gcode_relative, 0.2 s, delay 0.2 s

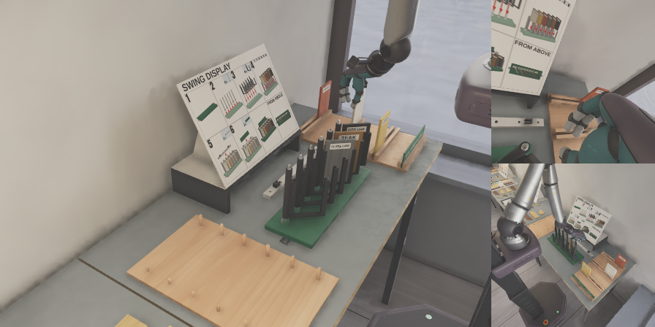R 452 -71 230, 7 -5 -100, 84 -54 9, 21, tips 15 29 124, 23 65 125, 6 65 125, -10 40 66, -22 39 59. Base. Camera 31 1121 773, 47 -71 -53, -83 -56 1

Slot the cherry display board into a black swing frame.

G91 G1 X8.6 Y-43.0 Z-1.2 A-1.3 B0.0 C7.1 S20.6
